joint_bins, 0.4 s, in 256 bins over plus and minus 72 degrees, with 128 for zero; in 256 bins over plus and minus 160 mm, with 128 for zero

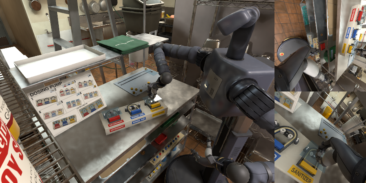R joints 89 46 -110 136 57 -110 151, 384 -236 115, 0 -2 -100, 50 -86 1, 12, tips 15 33 124, 24 60 125, 6 59 125, -10 43 56, -22 42 51. L joints -53 24 28 138 91 -78 61, 194 176 101, -13 -99 -5, -51 3 86, 96, tips 15 12 123, 21 -106 124, 4 -106 125, -13 -107 122, -28 -104 102. Torso joints 778. Base. Camera 531 670 771, -4 -83 -56, -100 6 -1

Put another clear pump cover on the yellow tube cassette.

128 128 127 128 127 129 129 1 128 128 128 128 128 128 128 128 128 128 128 128 128 128 128 128 128 128 128 128 128 128 255 128 128 128 128 128 128 128 128 128 128 128 128 128 128 128 129 128 128 128
